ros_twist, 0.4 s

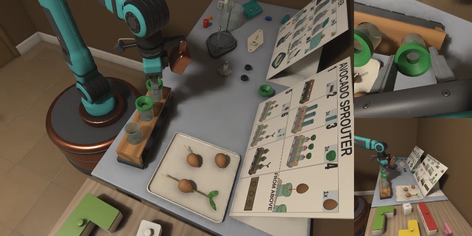R 526 -178 988, 1 0 -100, -48 87 0, 50. Camera 762 -615 1474, -20 56 -80, 94 35 1

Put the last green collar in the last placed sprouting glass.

twist: {linear: {x: 0.001, y: -0.001, z: 0.004}, angular: {x: 0.00, y: 0.00, z: 0.00}}
gripper: {position: 0.066}
